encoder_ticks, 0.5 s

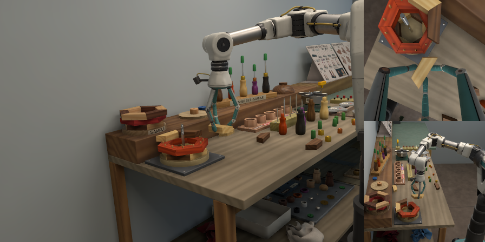R joints 103 40 -106 97 -85 79 -28, 527 -127 118, 5 -1 -100, -12 -99 0, 37, tips 0 -29 199, 20 14 198, -17 14 198. Torso joints 377. Base. Camera -88 832 403, 62 -75 -22, -78 -62 -7
3217,2507,843,3155,1077,2951,1735,37,0,-29,199,20,14,198,-17,14,198,377,0,0,2048

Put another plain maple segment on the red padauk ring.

3209,2417,849,3024,1096,2972,2034,22,0,-20,197,18,8,197,-15,6,196,377,0,0,2048
